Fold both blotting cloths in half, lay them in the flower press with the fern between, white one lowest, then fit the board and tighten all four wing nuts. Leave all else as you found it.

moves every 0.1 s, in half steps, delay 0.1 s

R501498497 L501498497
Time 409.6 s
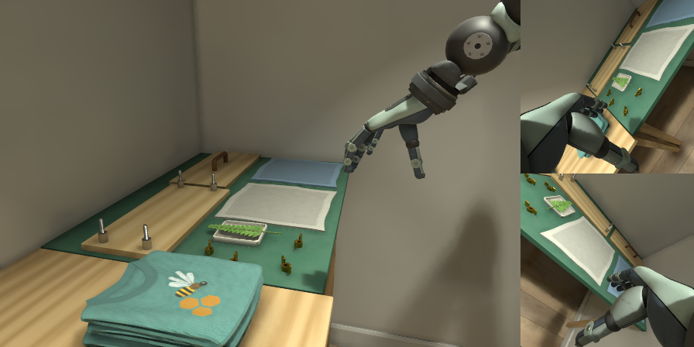C518 R579561470501600500410501544081t513490603i518589604m503590605r489590602e662485476 L547546387500600500590500456081t513510603i518411604m503411605r489410602e578475314

R501494497 L501494497
R502480499e498482501 L502480499e499482503
R502462499e498464501 L502462499e499464503
R501450497e497454499 L502450499e500454500
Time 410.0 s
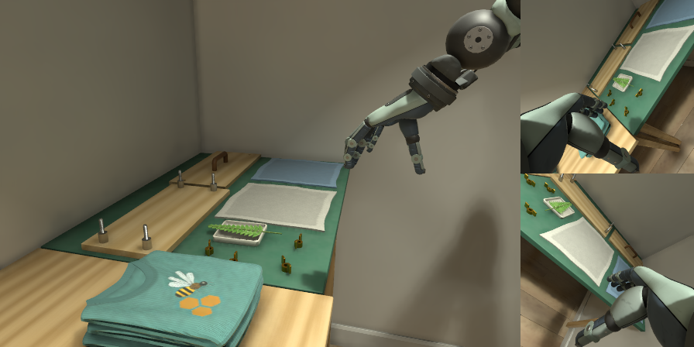C518 R579557470501600499410501544081t513490603i518589604m503590605r489590602e662481476 L547541387500600500590500456081t513510603i518411604m503411605r489410602e579471314

R501446497e499454498 L503448497e502456499
R501450497e499456498 L501452497e500458500
R501460497e496460501 L501460497e496460501
R502472499e493464504 L501472497e491464505
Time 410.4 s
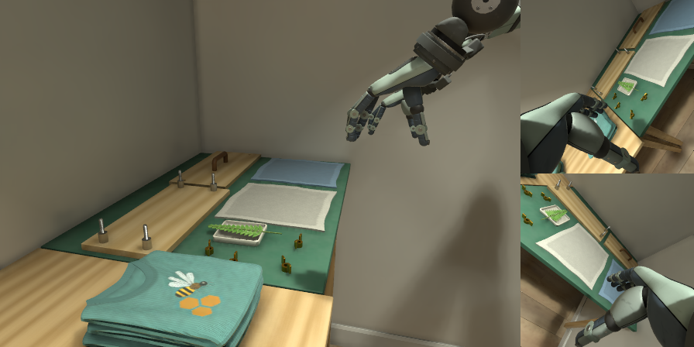C518 R579547470501600499410501544081t513490603i518589604m503590605r489590602e662472475 L547531387500600500590500456081t513510603i518411604m503411605r489410602e579461314

hold
hold
hold
R501496497 L502496499
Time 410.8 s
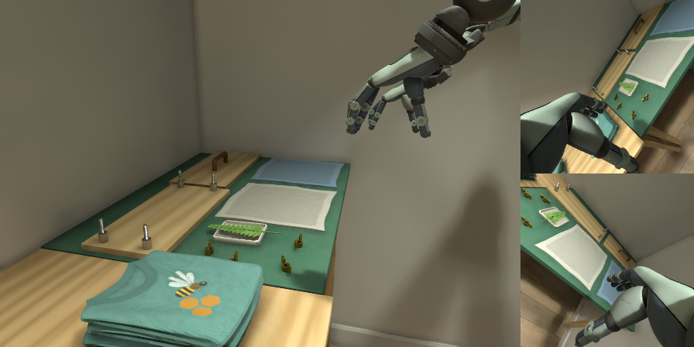C518 R579546470501600499410501544081t513490603i518589604m503590605r489590602e662469476 L547530387501600500590499456081t513510603i518411604m503411605r489410602e578459314

hold
R501498497
R499504496500498500500
R496514493500496500500e486496496
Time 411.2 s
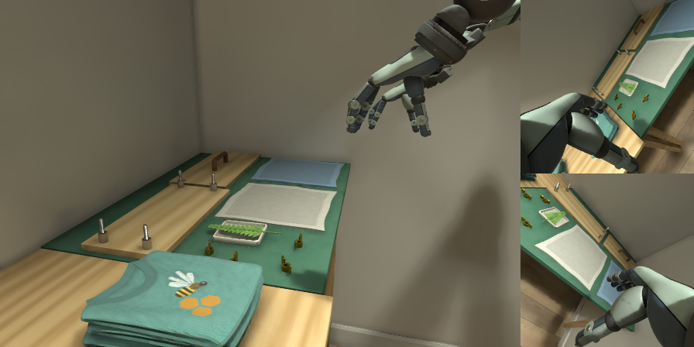C518 R579546469501600499410501544081t513490603i518589604m503590605r489590602e662470476 L547530387500600500590500456081t513510603i518411604m503411605r489410602e578459314

R493530492499492498500e477492489
R488544489499488496500e467490483
R487554487499486496500e460490480
R488560489497484499500e452488476
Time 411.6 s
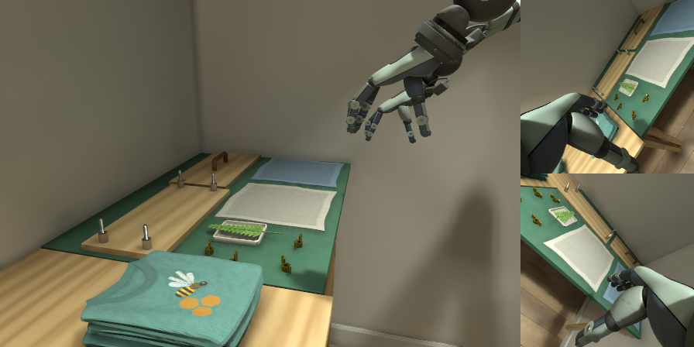C518 R577555467503600499407504537081t513490603i518589604m503590605r489590602e655467473 L547530387500600500590500456081t513510603i518411604m503411605r489410602e578459314

R494564494498484501500e448488471
R497562499499486503500e445490468
R503554503501486502500e444494466
R505544509501486504500e446496465
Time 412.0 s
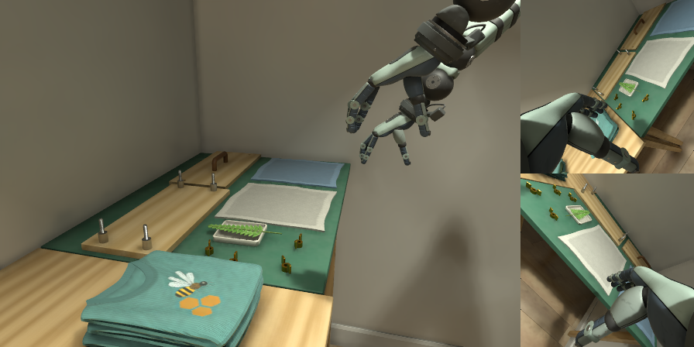C518 R576568467503600498404504526081t513490603i518589604m503590605r489590602e644465466 L547530387500600500590500456081t513510603i518411604m503411605r489410602e578459314

R506532513502488506500e451498466
R507522515502490506500e455500466
R507512515502492506500e460502469
R506504513502492506500e468504475
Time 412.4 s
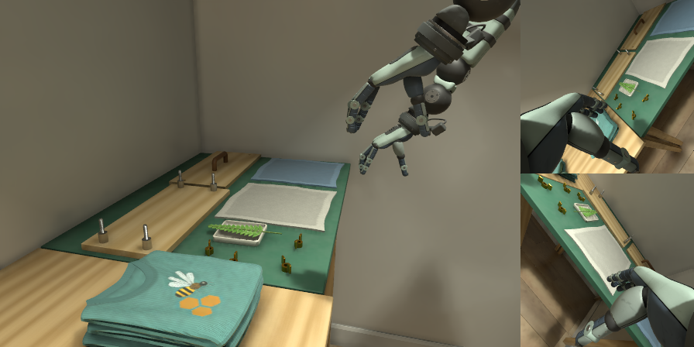C518 R577574470500600499402500519081t513490603i518589604m503590605r489590602e635465458 L547530387500600500590500456081t513510603i518411604m503411605r489410602e578459314

R503498509502494506500e477502482
R502498506e484502490
R503500501501500502500e492502496
hold
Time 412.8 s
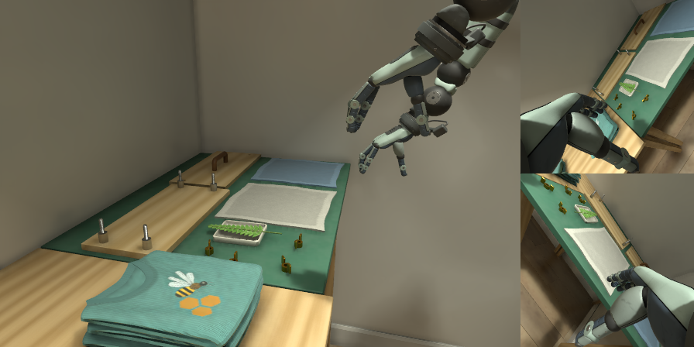C518 R577574472497600500401497516081t513490603i518589604m503590605r489590602e632465455 L547530387500600500590500456081t513510603i518411604m503411605r489410602e578459314

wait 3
R502498499
hold
R504496499
hold
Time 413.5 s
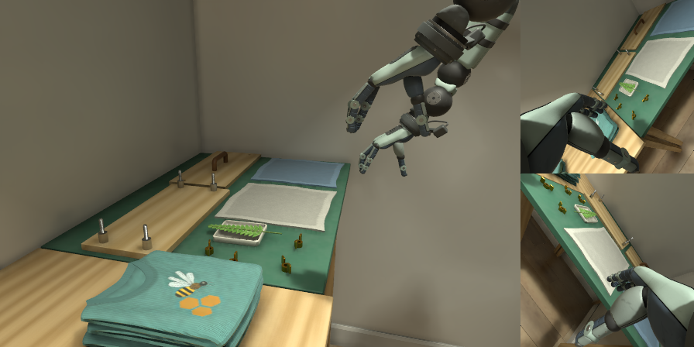C518 R577574472497600500401497517081t513490603i518589604m503590605r489590602e632465455 L547530387500600500590500456081t513510603i518411604m503411605r489410602e578459314

hold
hold
Rr500498500 L512514511t500499500r500502500
Rt500508502i500496501m500498500r500495500 L521532527501498502500t500492502i500504501m500502500r500506500
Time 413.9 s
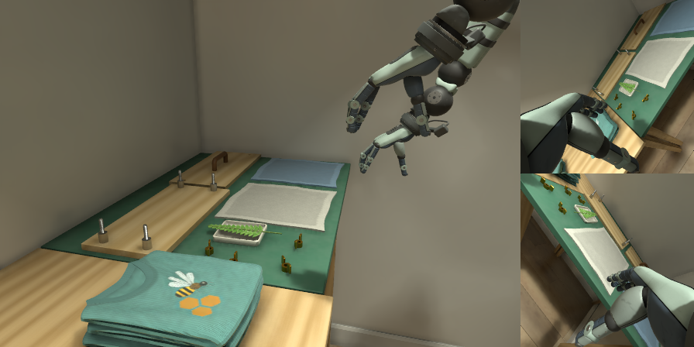C518 R577574472497600500401497517081t513490603i518589604m503590605r489589602e632464455 L547531388500600500590500456081t513510603i518411604m503411605r489410602e578459315

Rt500501500i500499500m500499500r500499500 L533552544501496502500t500499500i500501500m500501500r500501500
Rt500503501i500496501m500495500r500497500 L542564556501494502500t500498501i500504501m500505500r500503500
Rt500504500i500495500m500495500r500495500 L547568560500494500500t500497500i500505500m500505500r500505500
Rt500506500i500493500m500494500r500494500 L547568560500496500500t500494500i500507500m500506500r500507500
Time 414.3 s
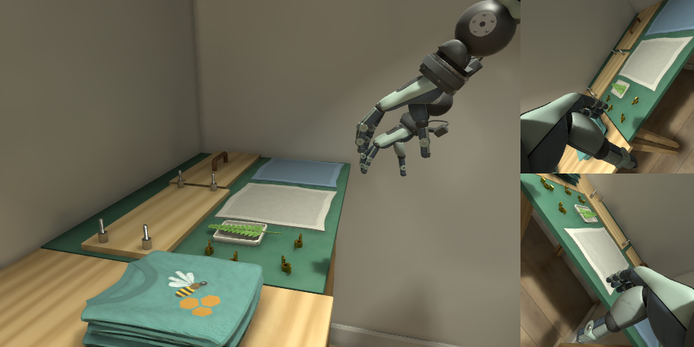C518 R577574472497600500401497517078t513494604i518584605m503585605r490585602e632464455 L555543399499600500591501459078t513506604i518416605m503415605r490415602e577459333

Rt500505500i500495500m500495500r500495500 L547570558503496501500i500505500m500505500
Rt500504500i500495500m500494500r500495500 L544570557503494501500t500496500i500505500m500506500r500505500
Rt500505500i500494500m500495500r500495500 L544568557501494502500t500495500i500506500m500505500r500505500
Rt500506500m500494500r500494500 L547568558501496502500t500494500m500506500r500505500
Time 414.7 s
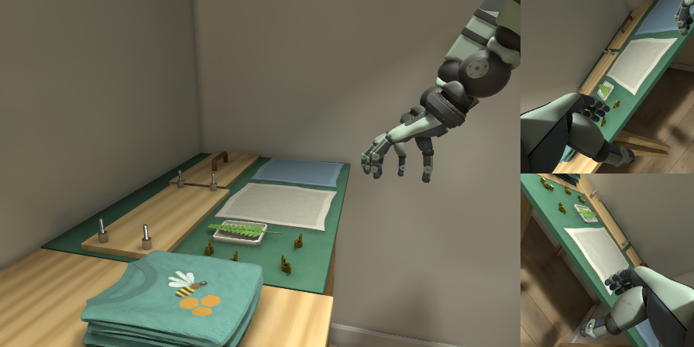C518 R577574472497600500401497517064t513501605i518577605m503579605r490578602e632464455 L564558412499600500593501463064t513500604i518423605m503421605r490422602e580465357

R501500497i500495500m500495500r500495500 L547568558503496501500t500495500i500505500m500505500r500505500e522554594
Rt500505500i500494500m500495500r500495500 L543564553503496501500t500495500i500506500m500505500r500505500e521558584
Rt500505500i500494500m500495500r500495500 L533550542501496502500t500495500i500506500m500505500r500505500e512556563
R499498498502498499500t500505500m500495500r500495500 L524534528t500495500m500505500r500505500e500548540
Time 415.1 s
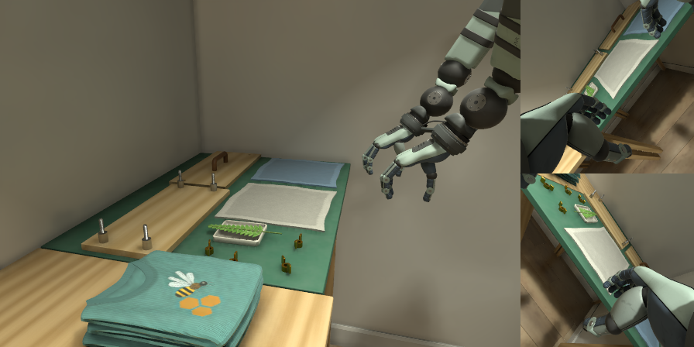C518 R577574472497600500401497517052t513507605i518570605m503573605r490572602e632465455 L573572424497600501594503465052t513493604i517430605m504428605r490428602e585477374

Rt500504500m500495500 L513518513t500498500i500501500m500502500e495530518
R501496496500500500500t500511499i500493499 Lt500487499i500507500m500504500
Rt500501500i500499500m500499500 Lt500499500i500501500m500501500
Rt500499500i500501500m500499500 Lt500494500i500503500m500503500
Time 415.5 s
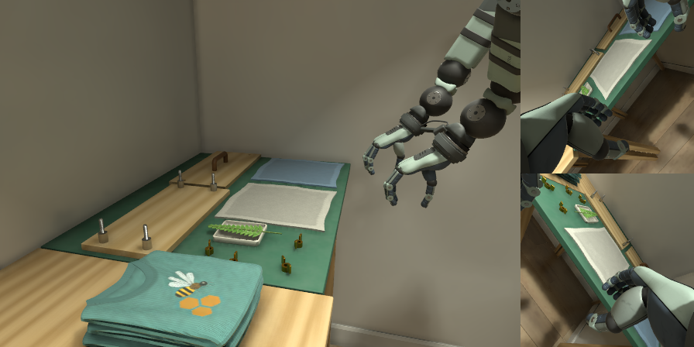C518 R577574472497600501401497516039t513514604i517564605m504568605r490568602e632464455 L574574426497600501594503466039t513485604i517435605m504432605r490432602e585480377

Lt500504500i500497500m500501500
hold
R499500498 L501498496
hold
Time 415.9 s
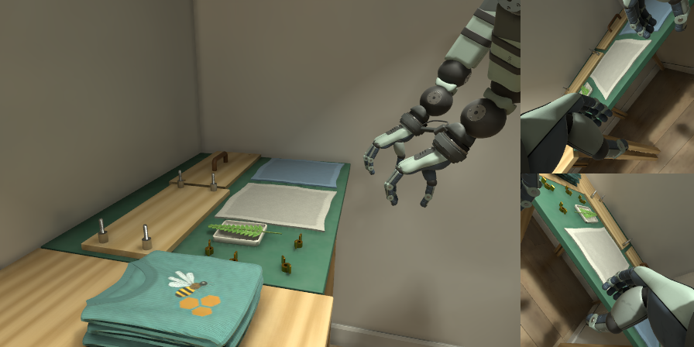C518 R577574472497600500401497516044t513511604i518567605m504567605r490568602e632465455 L574574426497600501594503466043t513488604i518433605m504433605r490432602e585480376

L501496496
hold
hold
L501500497
Le490510501
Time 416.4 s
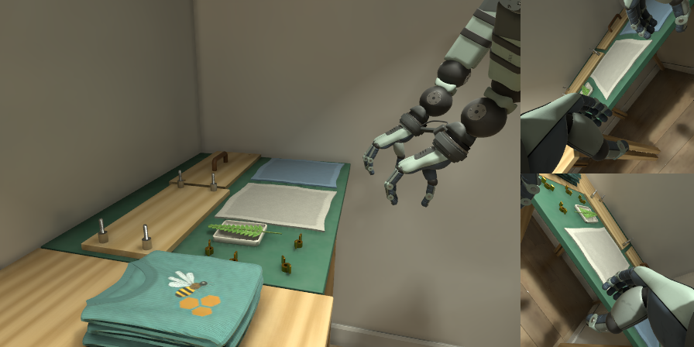C518 R577574472497600500401497516044t513511604i518567605m504567605r490568602e632465455 L574574426497600501594503466044t513489604i518433605m504433605r490432602e584480376

Le474524498
Le468534498
Le467536496
L501498497
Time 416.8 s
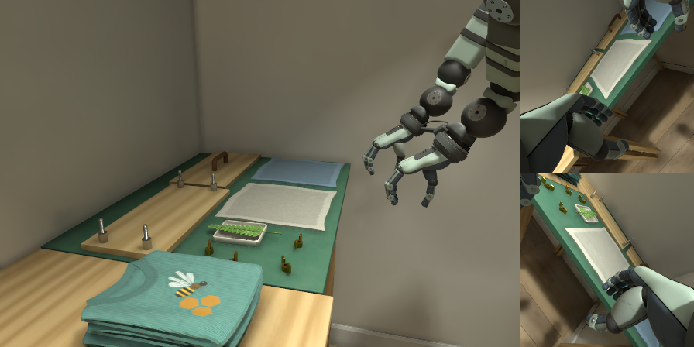C518 R577574472497600500401497516044t513511604i518567605m504567605r490568602e632465455 L574574426497600501594503466044t513489604i518433605m504433605r490432602e579485376

hold
hold
hold
hold
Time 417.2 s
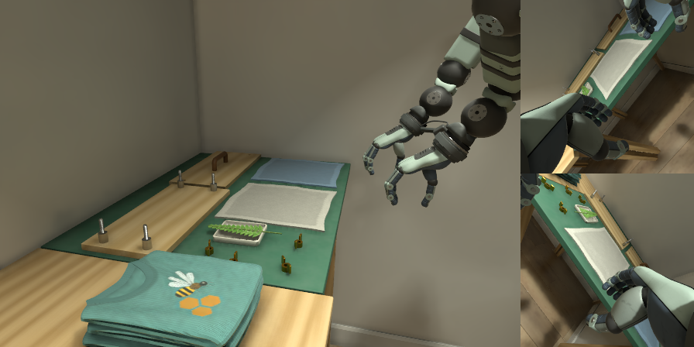C518 R577574472497600500401497516044t513511604i518567605m504567605r490568602e632465455 L574574426497600501594503466044t513489604i518433605m504433605r490432602e578486376

hold
B503498498
B511494495
B520488491
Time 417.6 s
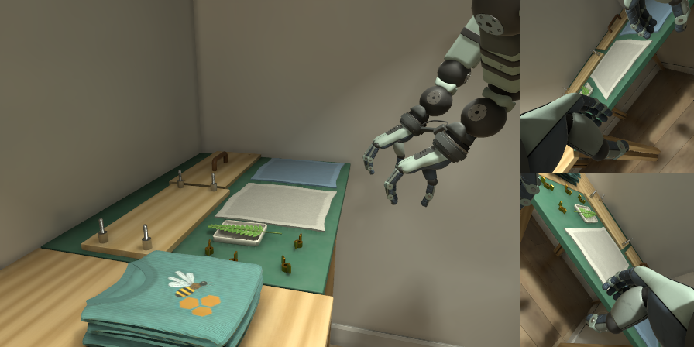C518 R577574474497600501401497517044t513511604i518567605m504567605r490568602e631465457 L574573428497600501594503465044t513489604i518433605m504433605r490432602e577486378

B529483488
B536479484
B542475481
B547471478
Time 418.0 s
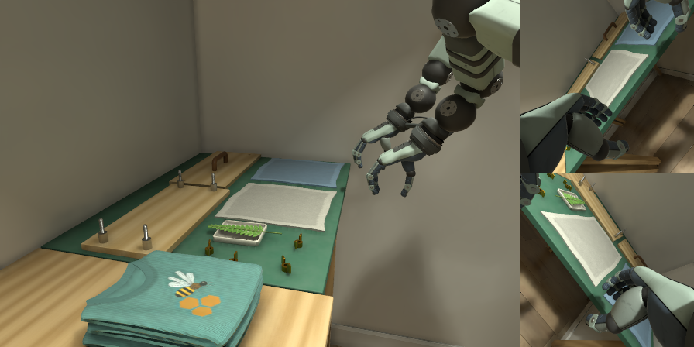C518 R572574493497600501402497521044t513511604i518567605m504567605r490568602e626465473 L567574447497600501592503461044t513489604i518433605m504433605r490432602e569486396

B551469477
B553468476
B553468476
B552468476
